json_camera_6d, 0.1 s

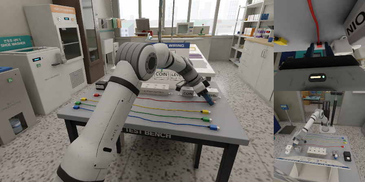R 366 48 758, 65 74 19, 20 -40 89, 36. Camera 373, -3 -92 -40
{"arm": {"position": [0.366, 0.048, 0.758], "rotation": [-0.734, 0.544, 0.407, 0.196, -0.404, 0.894], "gripper": 0.036}}

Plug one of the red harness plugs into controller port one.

{"arm": {"position": [0.366, 0.050, 0.759], "rotation": [-0.734, 0.543, 0.407, 0.196, -0.404, 0.893], "gripper": 0.000}}
